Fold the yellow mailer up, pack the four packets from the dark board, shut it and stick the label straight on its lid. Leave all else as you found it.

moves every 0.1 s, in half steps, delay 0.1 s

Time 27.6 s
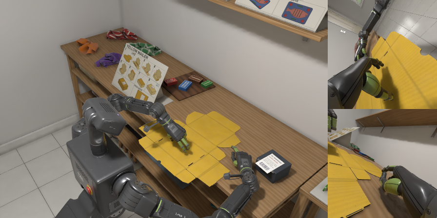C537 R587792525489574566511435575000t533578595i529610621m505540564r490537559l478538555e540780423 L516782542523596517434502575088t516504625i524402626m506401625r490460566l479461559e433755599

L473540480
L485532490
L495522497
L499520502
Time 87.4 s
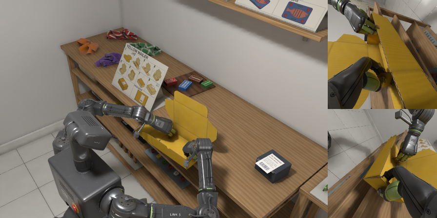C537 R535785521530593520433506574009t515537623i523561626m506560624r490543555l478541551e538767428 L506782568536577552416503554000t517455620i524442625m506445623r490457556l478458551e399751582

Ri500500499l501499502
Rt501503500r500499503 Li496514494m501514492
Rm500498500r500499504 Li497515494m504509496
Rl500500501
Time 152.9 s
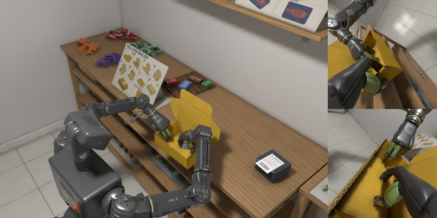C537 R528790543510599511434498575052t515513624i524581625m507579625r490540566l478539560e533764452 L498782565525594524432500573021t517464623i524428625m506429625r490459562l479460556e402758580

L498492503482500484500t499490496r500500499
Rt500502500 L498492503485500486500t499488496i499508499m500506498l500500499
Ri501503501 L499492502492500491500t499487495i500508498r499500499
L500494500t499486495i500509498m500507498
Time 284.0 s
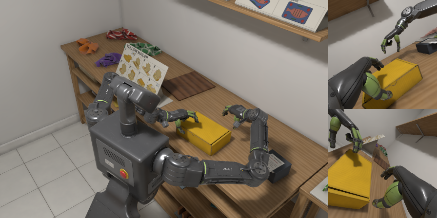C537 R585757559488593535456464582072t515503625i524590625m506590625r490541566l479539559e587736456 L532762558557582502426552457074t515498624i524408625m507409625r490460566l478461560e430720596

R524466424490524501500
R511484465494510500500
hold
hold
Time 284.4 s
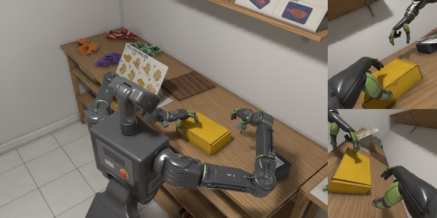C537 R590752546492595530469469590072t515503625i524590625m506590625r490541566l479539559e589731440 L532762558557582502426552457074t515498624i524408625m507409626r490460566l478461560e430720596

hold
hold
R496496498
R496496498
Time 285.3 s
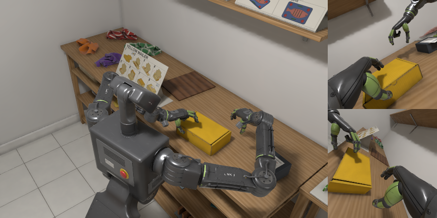C537 R590752547492595530468469590072t515503625i524590625m506590625r490541566l479539559e589731440 L531760563553585501422549461074t515498624i524408625m507409626r490460566l478461560e421713596

L431462593509526519500e392418471
L433472580510524513500
L442484561510522507500
L446492551511520506500
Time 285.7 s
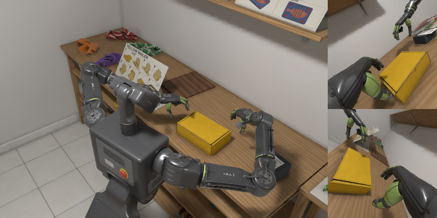C537 R589752547492595530468469590072t515503625i524590625m506590625r490541566l479539559e589731440 L518754579544590498412542477074t515498624i524408625m507409626r490460566l478461560e405701591

L458494540510516504500e482440473
L474494525506510503500e490466484
L485496517504506502500e492494494
L487498518504504502500e486514500
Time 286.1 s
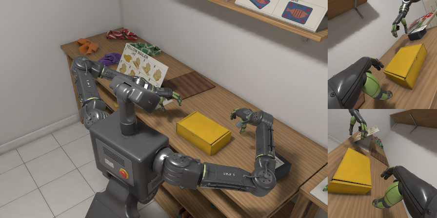C537 R590752547492595530468469590072t515503625i524590625m506590625r490541566l479539559e589731440 L510753589541591499409541490074t515498624i524408625m507409626r490460566l478461560e398691585

L486496514503506500500e482520501
L487496510503508497500e479534504
L490496510504506499500e474550505
L487498512503506500500e476552504
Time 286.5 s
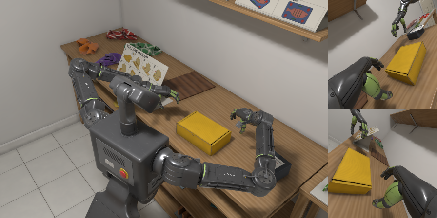C537 R590752547492595530468469590072t515503625i524590625m506590625r490541566l479539559e589731440 L508752592542591500409542495074t515498624i524408625m507409626r490460566l478461560e394695586

L486496514503506500500e479542501
L487494512503506500500
L491496505
hold
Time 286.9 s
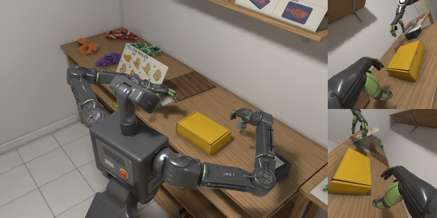C537 R589752547492595530468469590072t515503625i524590625m506590625r490541566l479539559e589731440 L505752595542591500409542500074t515498624i524408625m507409626r490460566l478461560e390704586

hold
hold
B500501499
B500504490
B500510476
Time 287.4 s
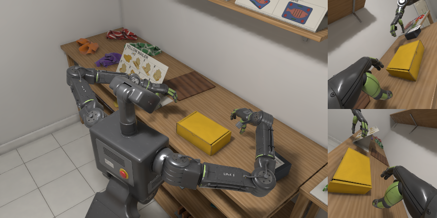C537 R590752546492595530469469590072t515503625i524590625m506590625r490541566l479539559e588731440 L506752595542591500409542501074t515498624i524408625m507409626r490460566l478461560e390705587

B500517460
B500523447
L494500503 B500527437
B501529432
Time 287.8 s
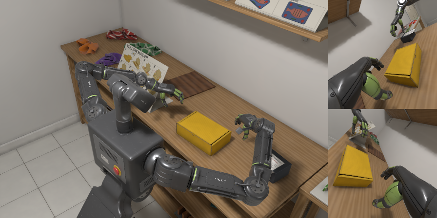C537 R592752534496595531481469593072t515503625i524590625m506590625r490541566l479539559e579731431 L515752594541591494410542512074t515498624i524408625m507409626r490460566l478461560e397705597

B501529431
B501528434
B501525440
B501520451
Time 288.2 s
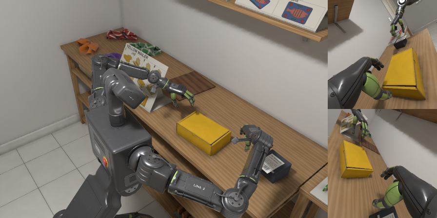C537 R593752516503595531500469595072t515503625i524590625m506590625r490541566l479539559e559731417 L529752590539591486414542530074t515498624i524408625m507409626r490460566l478461560e415705617

L497498496501500498500 B500514465
B500508481
L500496496
hold
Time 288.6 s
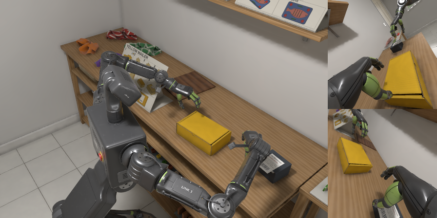C537 R592752507505595531509469595072t515503625i524590625m506590625r490541566l479539559e547731411 L535752587539591482418542538074t515498624i524408625m507409626r490460566l478461560e426705626

hold
hold
hold
R497492492501520496500t500503500i500495500m500495500
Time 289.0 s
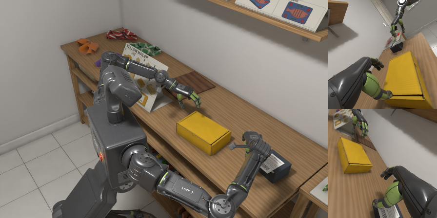C537 R592752507505595531508469595072t515503625i524590625m506590625r490541566l479539559e547731411 L535752586539591483418542538074t515498624i524408625m507409626r490460566l478461560e426705626

R497490481503540493500t500509500
R500496478508552490500t500504500i500495500m500495500
R509506482515556489500t500507500i500495500m500495500
R517516485520552487500t500502500i500495500m500495500
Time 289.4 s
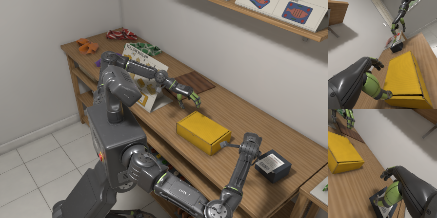C537 R593751504520593531534464587061t515509625i524585625m506585625r490541566l479539559e543729403 L535752586539591483418542538074t515498624i524408625m507409626r490460566l478461560e426705626

R522522487523548486500t500505500i500495500m500495500
R530526484526546484500i500495500m500495500e480558492
R539526479529546481500t500503500i500495500m500495500e478576500
R543526472530542480500t500504500e474582505
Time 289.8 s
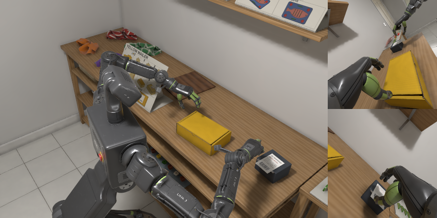C537 R599756501541584536556446562050t515514625i524579625m506579625r490541566l479539559e537735398 L535752587539591483418542538074t515498624i524408625m507409626r490460566l478461560e426705626

R545520468528538479500t500500499i500499500m500499500e475576509
R535516471520528482500t500507499i500496499m500496499r500500499l500500499
R517506483508514490500t500502500i500499500m500499500r499500500l500499500
Rt500506500i500497500m500497500r500500499l500500499
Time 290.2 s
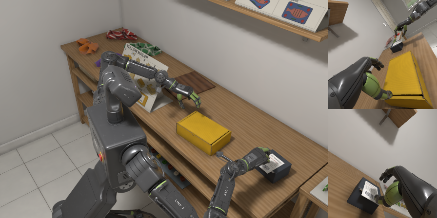C537 R608760496559571538560430538042t515518624i524575625m506575625r490541565l479539559e532750399 L535752586539591483418542538074t515498624i524408625m507409626r490460566l478461560e426705626

Rt500499500i500502500m500502500r500500501l500500501
hold
Ri500502500m500502500
hold
R500500500
hold
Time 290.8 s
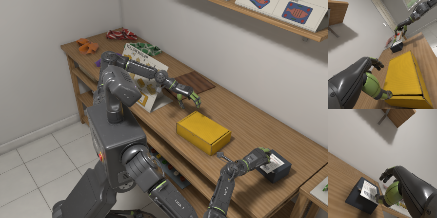C537 R608760495560571537560429538044t515518624i524576625m506576625r490540566l479539560e532751400 L535752586539591483418542538074t515498624i524408625m507409626r490460566l478461560e426705626

hold
hold
R496522500t500502500i500499500m500499500
R492546503500498500500t500508499i500496499m500497499r500500498l500500498
R494556504t500503500i500499500m500499500r500500499l500500499
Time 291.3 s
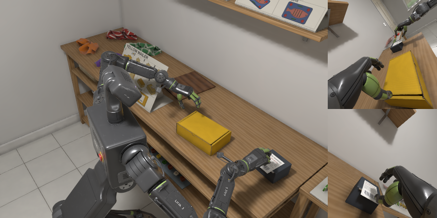C537 R608762496560571537560429538043t515518624i524576625m506576625r490541566l479539560e531752400 L535752586539591483418542538074t515498624i524408625m507409626r490460566l478461560e426705626

R499550502t500508499i500496500m500496499r500500498l500500498
R507534505t500497501i500500501m500500501r500500501l500500501
R515514510t500500501i500497501m500497501
R518502514t500502500i500499500m500499500r500500501
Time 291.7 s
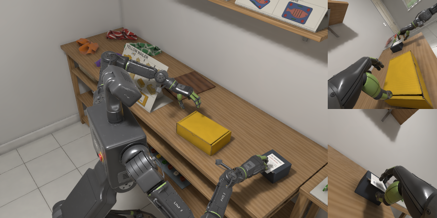C537 R608773497560571538560430538034t515524624i524573625m506573624r490540565l478539558e529759402 L535752586539591483418542538074t515498624i524408625m507409626r490460566l478461560e426705626

R518498514t500501500m500498500
R512496507t500499500
Rt500498500
hold
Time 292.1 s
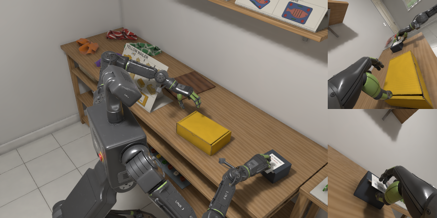C537 R612774500560571538560430538033t515524624i524572625m506572625r490540566l478539560e531760405 L535752587539591483418542538074t515498624i524408625m507409626r490460566l478461560e426705626

Rt500504500i500496500m500495500
hold
Rt500504500i500496500m500495500
Rt500504500i500496500m500495500
Rt500504500i500496500m500495500
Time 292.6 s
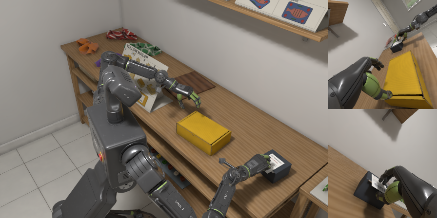C537 R612773499560571538560429538026t515526624i524568625m506567625r490540566l478539560e531760405 L535752586539591483418542538074t515498624i524408625m507409626r490460566l478461560e426705626

Ri500496500m500495500
Rt500504500i500496500m500495500
Rt500504500i500496500m500495500
Ri500495500m500495500
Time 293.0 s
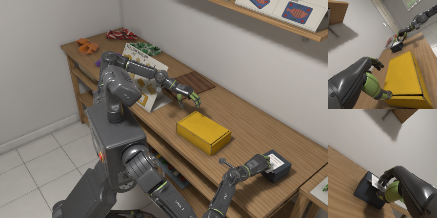C537 R612773499560571538560429538017t515530624i524563625m506561625r490540566l478539560e531760405 L535752586539591483418542538074t515498624i524408625m507409626r490460566l478461560e426705626

Rt500504500i500495500m500495500
Rt500504500i500495500m500495500
Rt499504500i500495500m500495500
Rt499499500i500495500m500500499
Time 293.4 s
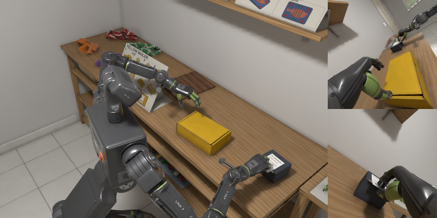C537 R612773499560571538560429538007t516534624i524557625m506556626r490540566l478539560e531760405 L535752586539591483418542538074t515498624i524408625m507409626r490460566l478461560e426705626

Ri500495500m500500499
Rt500505499i499499499m500496498
Rt501514496i499497498m500493498r500500498l501500498
Rt502520493i498495497m499491496r500500497
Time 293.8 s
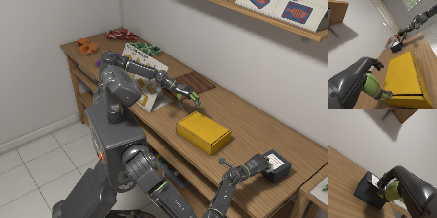C537 R612773499560571538560429538006t515533625i524554626m506555625r490540566l478539560e531760406 L535752587539591483418542538074t515498624i524408625m507409626r490460566l478461560e426705626

Ri498493497m499489495l501501497
Rt502511496i498491497m499487494r500500497
Rr500500497l501500498
Rl500500498
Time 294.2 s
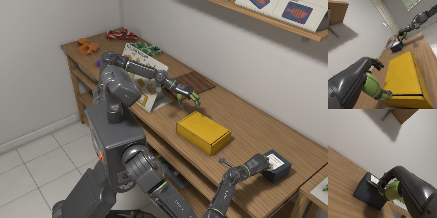C537 R612772499560570538559429538000t515541623i523554625m507554626r490540562l479540556e531760405 L535752587539591483418542538074t515498624i524408625m507409626r490460566l478461560e426705626

Ri499493497r500500497l500500498
Rl500500498
R496504500r500501497l500501498 L503498497502502501500t500495500i500506500m500505500
R496492499 L530498495505508509500
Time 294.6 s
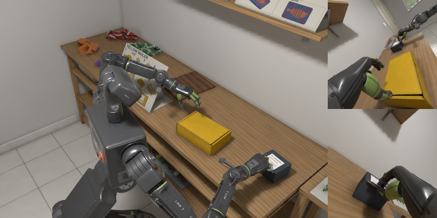C537 R613772499560570538559429538000t516540623i524553625m508554626r490540560l479540554e531760406 L535752586539591483418542538074t515498624i524408625m507409626r490460566l478461560e426705626

R496478499m497488493r499501498l500501498 L561498488511516515500t500495500i500506500m500505500
R496466499 L583500482515522521500t500495500i500504500m500504500
R494458498 L592498479516524524500t500495500i500503500l501500499
R495450496t502512496i498494498m500493497r500501499l500501499e514468491 L597498479516526524500t501481499i499510500m500509499r500500498l501500498e643484456
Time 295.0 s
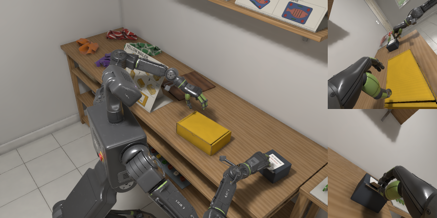C537 R613769500560571538560429538000t515540623i524552624m506550624r490541557l478541552e532758405 L546752585527595486418530549063t515492624i524415625m507414626r490460566l478461560e443702624

R494446498e514464491 L596498480516526524500t500496500i500503500m500503499r500500499l501500500
R493436497 L587498481515522521500t501482497i499510499m500510498r500500498l500500499
R489426496 L571498483512518518500t499506500i501498500m500499500r500500501l500500501
R484416491 L538498491507510509500
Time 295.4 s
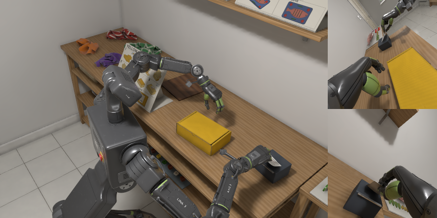C537 R612758499560571537560430538000t516540623i523552625m507550624r490542556l478542551e535750403 L566753581507600494426509567045t516481624i523422625m506421624r490460565l479461559e473700612

R476414495503500499500 L510496497504502501500m500496501
R457432522505498493500 L497496503
R437458555509496488500e514518529
R426468576512496486500e519538549
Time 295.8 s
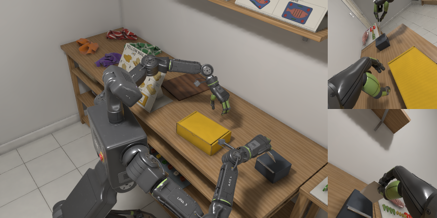C537 R607741499561569539558428537000t516540623i523552625m507550624r490542556l478542551e537744402 L571752579502600497429503570051t515486624i524420625m507420625r490460566l479461559e481701607

R416466585512496486500e523548567
R411466587512496487500t500512496i499493497m499493496r500501499e523550582
R409466588513496490500e523546593
R409476593509494495500e522540606
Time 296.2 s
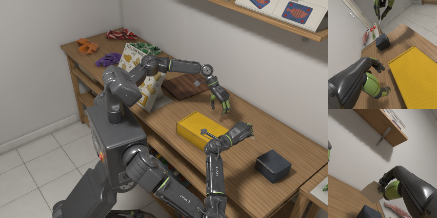C537 R590734517566559547550419532000t516540623i523552625m507550624r490542556l478542551e541754415 L572753579503600498429504570052t515486624i524420625m507420625r490460566l479461560e481701607

R411492598504492500500e517536614
R419510601500492504500e506532619
R427526602499494508500e496528617
R433540602496494511500e488526611
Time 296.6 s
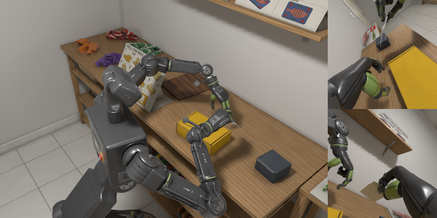C537 R571732538564556552548418531000t516540624i523552625m507550624r490543556l478542551e545762439 L571753580503600498429504570052t515486624i524420625m507420625r490460566l479461560e481701607

R438548600493494512500e480522604
R449548589493496512500e476518587
R460542572494496510500e475512568
R475526540e485508537
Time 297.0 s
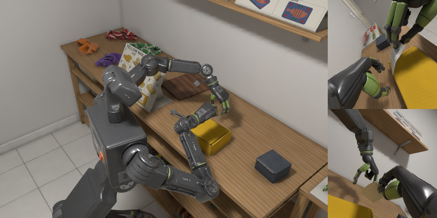C537 R558742560557564552553423536000t516540624i523552625m507550624r490543556l478542551e541766462 L571753580503600497429504570052t515486624i524420625m507420625r490460566l479461560e481701607

R491508512
hold
hold
hold
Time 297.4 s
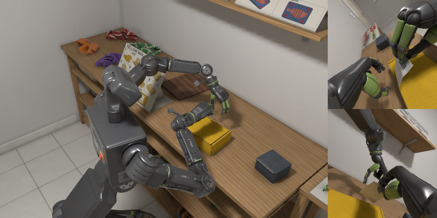C537 R555746565555566551555425538000t516540624i523552625m507550624r490543556l478542551e539768467 L571753580503600497429504570052t515486624i524420625m507420625r490460566l479461560e481701607

hold
R496504499496494494500
R496510500492488488500
R496514499490486487500
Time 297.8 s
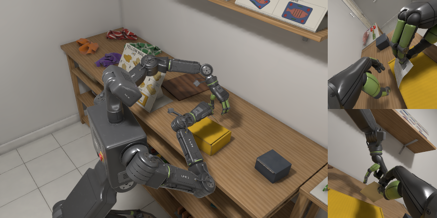C537 R555747566555566552551425541000t516540624i523552625m507550624r490543556l478542551e540767465 L571753580503600497429504570052t515486624i524420625m507420625r490460566l479461560e481701607

R498514499490486487500
R496514500491486486500
R496512500492486488500
R498506499497492492500
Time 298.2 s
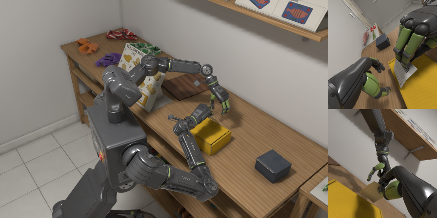C537 R554751566556564553539423551000t516540624i523552625m507550624r490543556l478542551e542766459 L571753580503600497429504570052t515486624i524420625m507420625r490460566l479461560e481701607

R498500499499496497500
hold
hold
R499512497 L496522499t500499500
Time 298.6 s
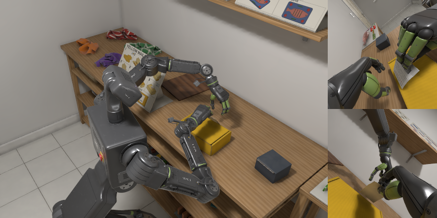C537 R554751566556563554536423554000t516540624i523552625m507550624r490543556l478542551e542766459 L571753580503600497429504570052t515486624i524420625m507420625r490460566l479461560e481701607

R498524495 L495542496500502500500t501493500i499503500m500503500
R492526493i499495497m498492495 L495534496t500498500i500503500
R487522488e494510489 Lt501492500i499504500m500503500r500500499l500500499
R486518486e494508487 Lt500502500i500501500m500501500r500499500l500501500
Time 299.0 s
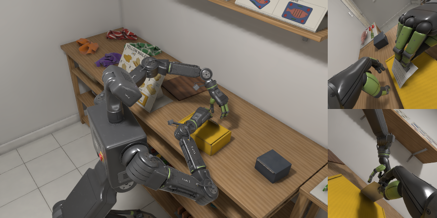C537 R553755566556563554536423554000t515540624i524552625m506550624r490543556l478542551e541768457 L571759580503600497429504571046t515483624i524422625m507422625r490460566l479461560e481705607

R486518486i498494498m501493496e492510488 Lt500502500r500500501
R491512490e494508493 Lr500500501l500500501
Rt500506498i499496499m501496498e499502497
hold
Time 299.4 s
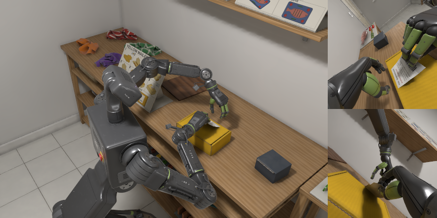C537 R551759563556563554536423553000t515540624i523553625m507550624r490543556l478542551e539770455 L571759580503600497429504571046t515484624i524423625m506423625r490460566l478461560e481705608

Rm498495497
Rm499495497
hold
hold
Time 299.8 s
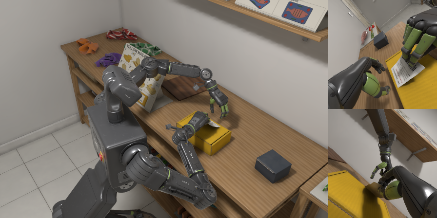C537 R551759563556563554536423553000t515540624i524553625m506550624r490543556l478542551e539770454 L571759580503600497429504571046t515484624i524423625m506423625r490460566l478461560e481705608

hold
hold
R496494494500498500500
R492490493500494500500
R490496492500492500500
